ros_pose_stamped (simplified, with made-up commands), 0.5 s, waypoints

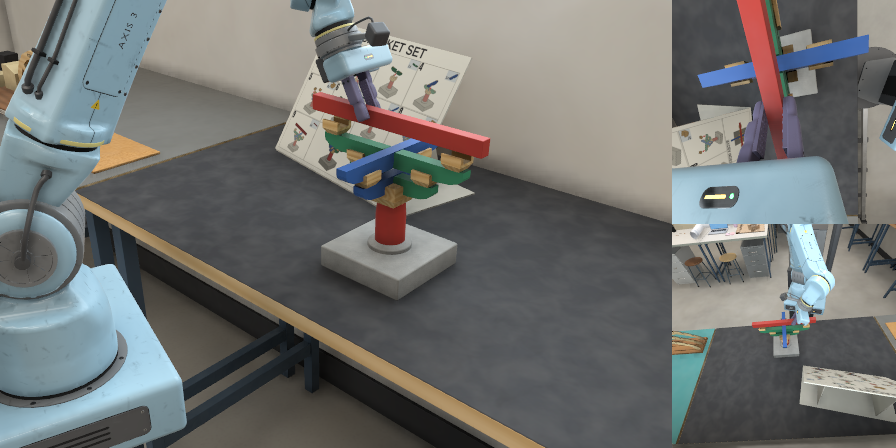R 528 52 1058, 14 -46 -88, -96 -30 0, 17. Base. Camera 14 -752 1352, 45 77 -45, 86 -50 0
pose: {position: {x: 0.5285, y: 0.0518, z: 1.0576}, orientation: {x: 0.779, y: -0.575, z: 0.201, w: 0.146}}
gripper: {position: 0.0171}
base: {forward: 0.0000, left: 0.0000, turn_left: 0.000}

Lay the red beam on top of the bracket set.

pose: {position: {x: 0.5285, y: 0.0518, z: 1.0476}, orientation: {x: 0.781, y: -0.573, z: 0.204, w: 0.146}}
gripper: {position: 0.0094}
base: {forward: 0.0000, left: -0.0003, turn_left: -0.001}
